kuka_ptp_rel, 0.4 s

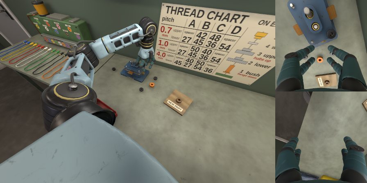R joints 168 50 -147 116 -47 87 172, 376 -249 270, -2 0 -100, 66 75 -1, 112, tips 19 -66 131, 19 66 131, -19 66 131, -19 -66 131. L joints 60 66 -50 94 -102 103 15, 484 392 104, 1 1 -100, 99 -13 1, 33, tips 19 25 131, 19 -24 131, -19 -24 131, -19 24 131. Torso joints 682. Base. Head 47 52. Camera 104 55 515, 42 44 -79, 73 -68 0

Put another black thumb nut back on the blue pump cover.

R: PTP_REL {A1 -0.13, A2 -0.08, A3 0.01, A4 -0.11, A5 0.00, A6 -0.04, A7 -0.06}
L: PTP_REL {A1 -7.95, A2 8.65, A3 -1.76, A4 18.91, A5 1.60, A6 -8.52, A7 -11.46}
L: GRIP(32.5)
